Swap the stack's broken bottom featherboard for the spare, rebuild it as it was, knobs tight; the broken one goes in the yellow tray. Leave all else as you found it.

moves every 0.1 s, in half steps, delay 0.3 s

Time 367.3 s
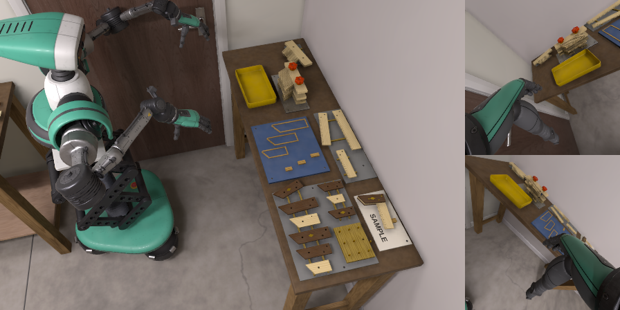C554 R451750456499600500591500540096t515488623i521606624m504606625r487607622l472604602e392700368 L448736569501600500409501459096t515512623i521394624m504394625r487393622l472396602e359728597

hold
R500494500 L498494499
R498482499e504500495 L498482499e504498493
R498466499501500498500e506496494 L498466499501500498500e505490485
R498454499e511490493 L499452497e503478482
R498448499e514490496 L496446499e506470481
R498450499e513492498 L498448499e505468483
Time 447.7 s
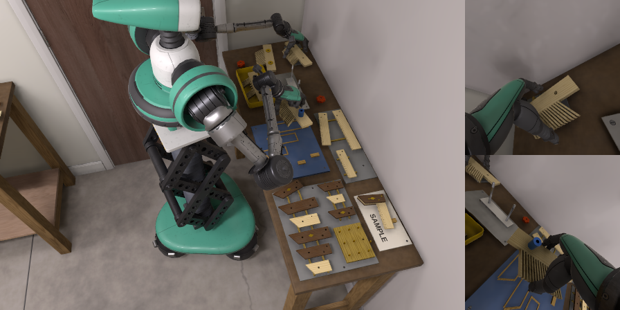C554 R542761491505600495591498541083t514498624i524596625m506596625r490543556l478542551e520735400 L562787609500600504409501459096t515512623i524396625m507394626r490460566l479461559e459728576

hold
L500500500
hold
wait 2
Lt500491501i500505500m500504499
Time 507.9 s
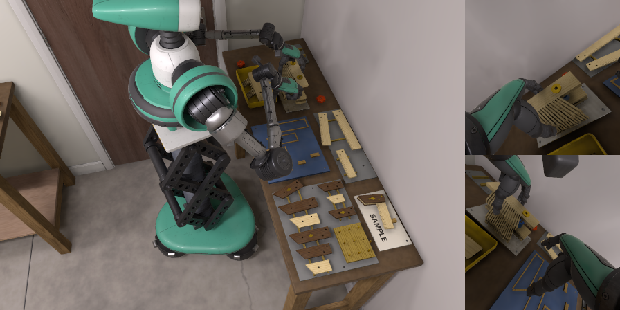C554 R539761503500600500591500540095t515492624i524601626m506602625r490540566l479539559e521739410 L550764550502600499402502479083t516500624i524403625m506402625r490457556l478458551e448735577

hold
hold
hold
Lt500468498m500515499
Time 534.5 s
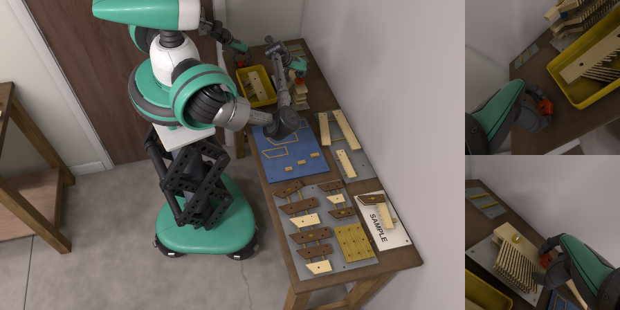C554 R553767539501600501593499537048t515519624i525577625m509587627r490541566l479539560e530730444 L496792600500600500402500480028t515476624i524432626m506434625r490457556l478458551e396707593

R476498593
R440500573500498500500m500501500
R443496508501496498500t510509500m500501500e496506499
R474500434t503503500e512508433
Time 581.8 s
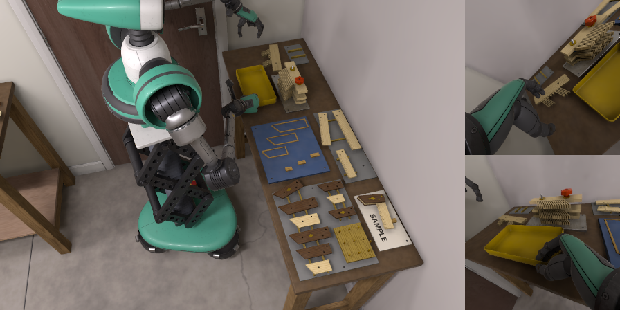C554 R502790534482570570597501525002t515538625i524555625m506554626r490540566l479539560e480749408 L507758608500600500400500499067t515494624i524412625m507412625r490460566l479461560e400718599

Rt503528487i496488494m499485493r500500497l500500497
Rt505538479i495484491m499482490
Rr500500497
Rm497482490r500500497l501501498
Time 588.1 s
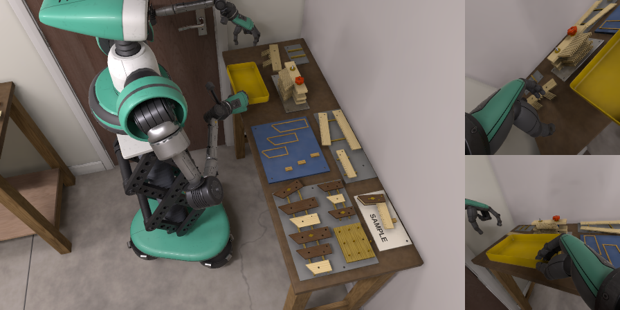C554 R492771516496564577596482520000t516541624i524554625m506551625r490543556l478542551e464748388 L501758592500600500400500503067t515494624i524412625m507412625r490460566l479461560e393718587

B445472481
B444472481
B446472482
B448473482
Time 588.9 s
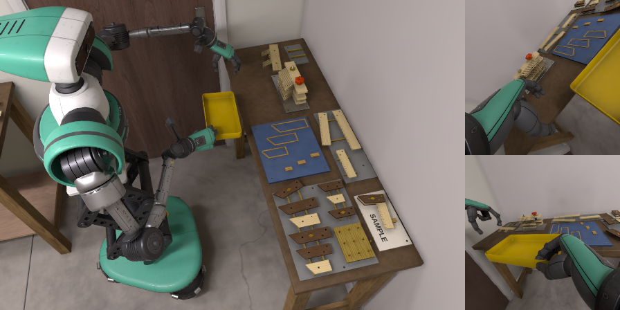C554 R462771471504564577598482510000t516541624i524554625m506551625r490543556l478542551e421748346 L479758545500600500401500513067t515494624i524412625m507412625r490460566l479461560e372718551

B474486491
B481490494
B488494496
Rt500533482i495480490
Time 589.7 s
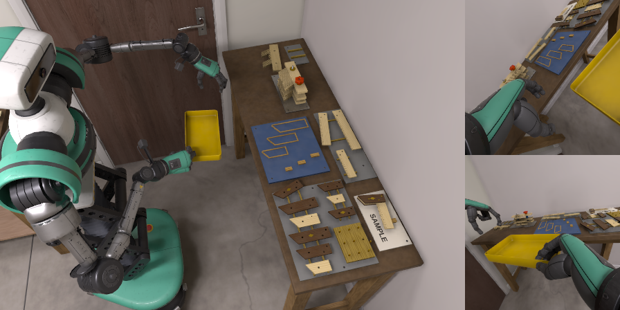C554 R445770448508563577598482505000t515541624i524554625m506551625r490543556l478542551e398748326 L466758522500600501402500518067t515494624i524412625m507412625r490460566l479461560e359718534

hold
hold
hold
hold
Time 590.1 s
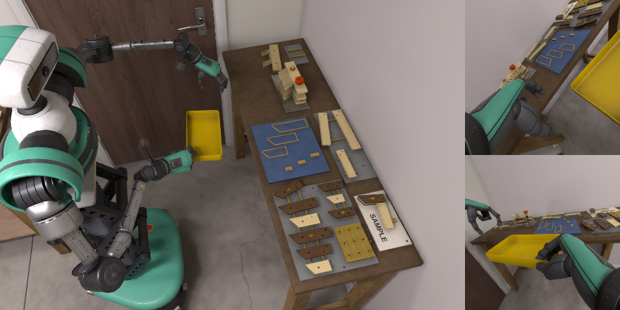C554 R446771449508564577598482505000t515541624i523554625m506551625r490543556l478542551e398748327 L467759522500600500402500518067t515494624i524412625m507412625r490460566l479461560e360718534

R507512492496494492500 L496512499504506501500
R514524481490486484500 L489526495510514501500
R520534475486480479500 L484544491514522502500
R523540474482476476500 L480554490518528503500
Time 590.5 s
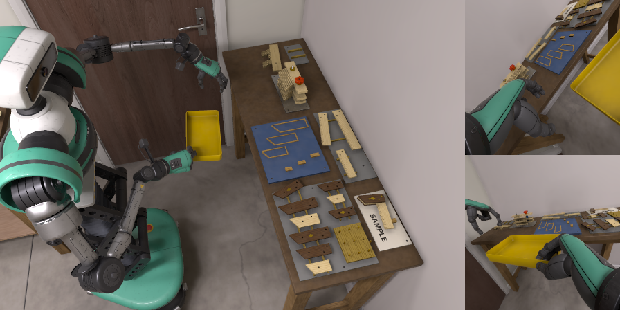C554 R445771449508564577598482505000t515541624i523554625m506551625r490543556l478542551e398748327 L466758522500600500402500518067t515494624i524412625m507412625r490460566l479461560e360718534

R523542472480476475500 L480560492520532504500
R523542472482476476500 L478564491522532505500
R521542471482476476500 L476564490520532504500
R521542471483476474500t499533482 L476564490520532504500
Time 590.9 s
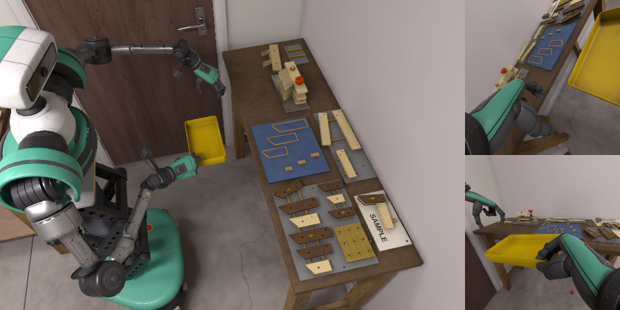C554 R449778444507570571593470520000t515541624i523554625m506551625r490543556l478542551e401744322 L464767521499600510405496532067t515494624i524412625m507412625r490460566l479461560e358719533

R524542470483476474500 L476564490522532505500
R523544472482476476500 L476562489522534505500
R523542472480476475500 L476564489520534504500
R523542472482476476500t500532483m498481488 L476564490520532504500
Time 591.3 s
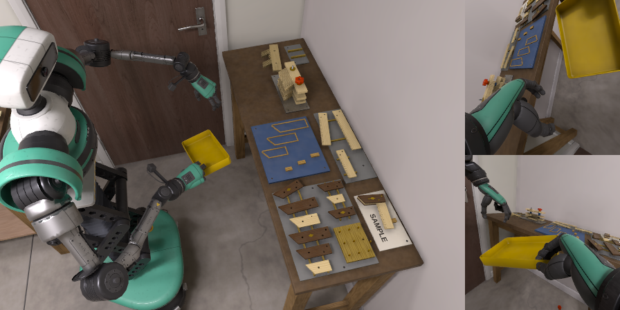C554 R455787438509578562581458540000t515541624i523554625m506552625r490543556l478542551e405739319 L459780520500597525416486552067t515494624i524412625m507412625r490460566l479461560e357721532

R521542471482478476500 L476564490522532505500
R521542471482478476500 L475564492522532505500
R521542471482476476500 L476564490520532504500
R523542472482476476500 L474564490520532504500
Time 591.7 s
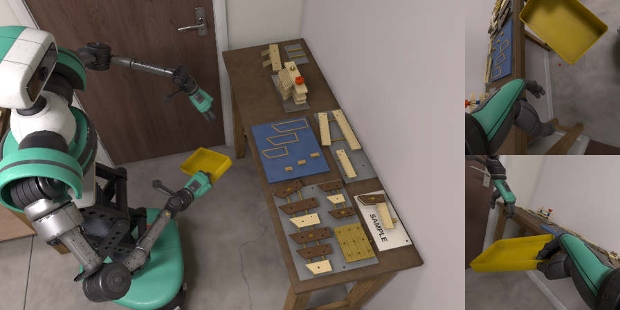C554 R460797432514584553564452560000t514542623i523553625m506553626r490543556l478542551e407737318 L454794518504592539431474568067t515494624i524412625m507412625r490460566l479461560e357724531

R523542472482476476500 L474564490520532502500
R523542472483476474500 L475564492520534502500
R523542472483476474500 L475564492522534505500
R521544471482476476500t501531483m497479486e494518519 L475564492522532505500
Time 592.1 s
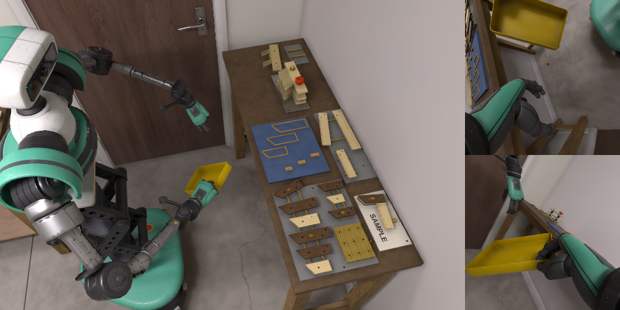C554 R465806426521587544543451576000t514542623i523553625m507553626r490543556l478542551e408738319 L449808517512585551450461577067t515494624i524412625m507412625r490460566l479461560e357728529

R523542472482476476500e495518522 L474566490520532504500
R523544472480478475500e497516522 L473566492520532504500
R523542472482478476500 L473564492522532505500
R523542472483476474500 L475564492522532505500
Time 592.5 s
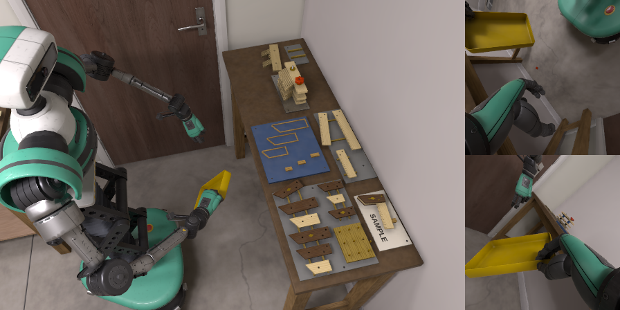C554 R470815419530588537520456588000t514542623i523553625m507554626r490543556l478542551e407741323 L444821516523577560471447580067t515494624i524412625m507412625r490460566l479461560e358732526

R523542472483476474500t503531484i496483491m498478485 L475564492520532504500
R523544472480476475500 L473564492520534504500
R524542470482476476500 L473564494520534502500
R524542470482476476500 L475564494520532502500
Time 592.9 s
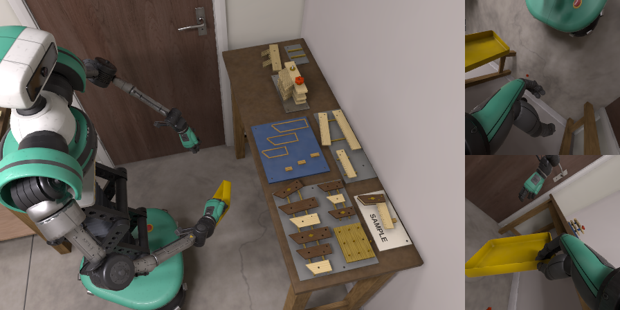C554 R476825413541586531497467594000t513542623i523553625m506554626r490543556l478542551e407744328 L440835514535568564491434575067t515494624i524412625m507412625r490460566l479461560e359737521

R523540472482478476500 L475564494522532505500
R520536475484482478500 L475564494522532505500
R514524481490488484500 L475564494520532504500
R507514490494492492500 L475562494520530504500
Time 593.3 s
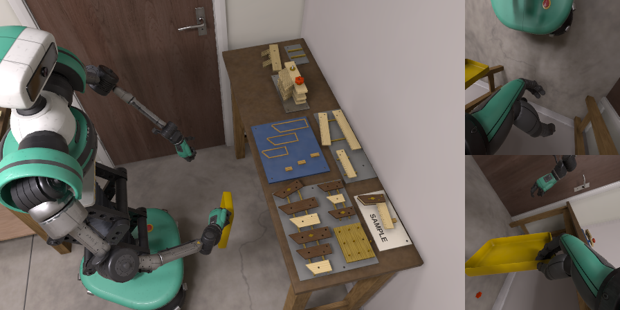C554 R481834407551582528475483595000t514542623i523553625m506554626r490543556l478542551e408747335 L435848513549559563510424564067t515494624i524412625m507412625r490460566l479461560e360742516

R504506495497496497500m498477484 L478552495516526503500
R503504497499498497500 L482538497511520504500
L490520499508512502500
R500498500498500499500
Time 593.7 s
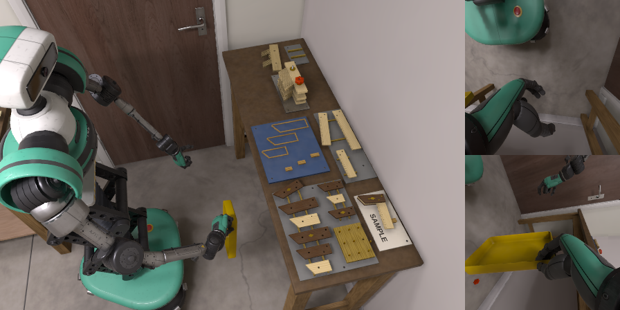C554 R484840403557578526464495593000t514541623i523552625m506554626r490543556l478542551e410747341 L430862512562552559526416547067t515494624i524412625m507412625r490460566l479461560e362748507

L500500500
R500498500500500500500
hold
hold
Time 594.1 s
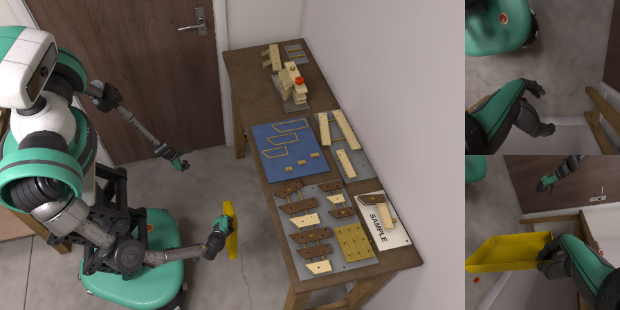C554 R484840403558577526463496593000t513541623i523552625m506554626r490543556l478542551e411747341 L428867511567549556531413539067t515494624i524412625m507412625r490460566l479461560e363751502

R500500500
R498504499t504531484m498476483 L500504500
R498510499e501510498 L500510500e501510503
R498518499e500520494 L498518499e500518506
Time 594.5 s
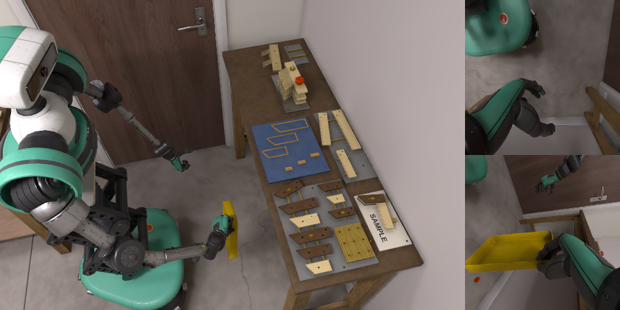C554 R484840403558577526463496593000t513541624i523552625m506554626r490543556l478542551e411747341 L428867511567549556531413539067t515494624i524412625m507412625r490460566l479461560e363751502

R500526500e501530490 L498526499e497528510
R500530500e503534490 L500530500e498534508
R500538500e503540490 L500538500e498540506
R498544499e504544493 L498544499e501544504
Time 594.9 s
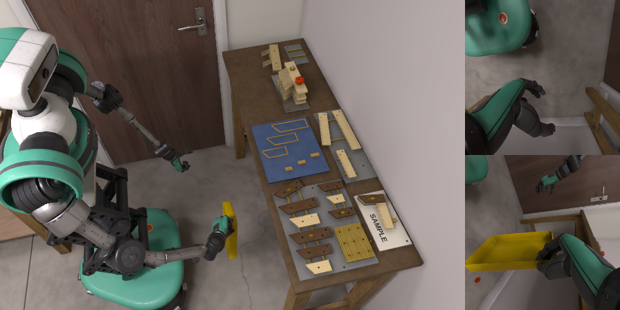C554 R484843403558577526463496593000t514541624i523552625m506553626r490543556l478542551e411749341 L428870511567549556531413539067t515494624i524412625m507412625r490460566l479461560e364753502

R498550499e504548499 L497552501e504548499
R500550500e504546501 L499550502e505548497
R499544502e504544495 L500544500499500502500e501544503
R499542502499500502500e502544492 L499542497e501544504
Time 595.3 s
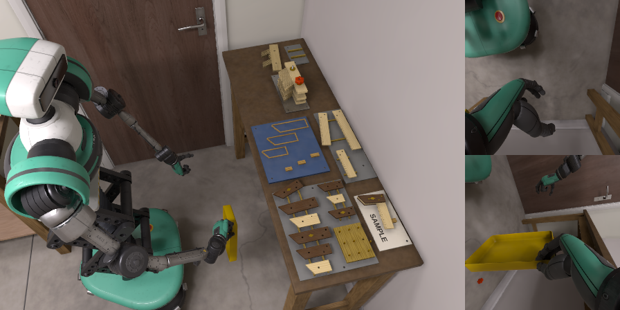C554 R484851403558577526463496593000t514541624i523552625m506553626r490543556l478542551e412758340 L427878511567549556531414539067t515494624i524412625m507412625r490460566l479461560e364761502

R498542499e503544490 L498542499e500544506
R498538499e503542484 L500540500e499542510
R501538498t505531484i497484492m498475482e503542484 L499540502e498542512
R498542499e504544489 L500542500e499544510
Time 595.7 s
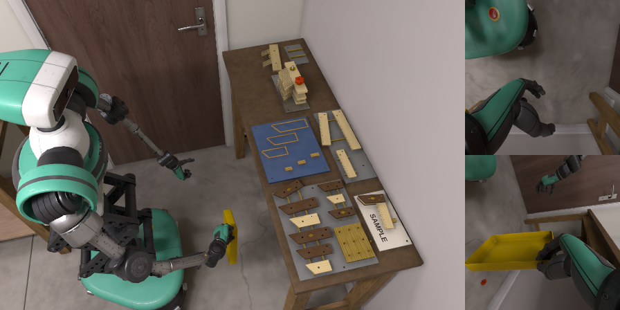C554 R484862403557578525463497593000t514541624i523552625m506553626r490543556l478542551e412767340 L427888511566550556532414539067t515494624i524412625m507412625r490460566l479461560e364771502

R498544499e505546491 L498544499e502546507
R500542500i502480490m498477483e505544489 L498542499e501544509
R499538502502500501500e506542487 L498540499e498542512
R497542501e506544487 L500542500e500544508
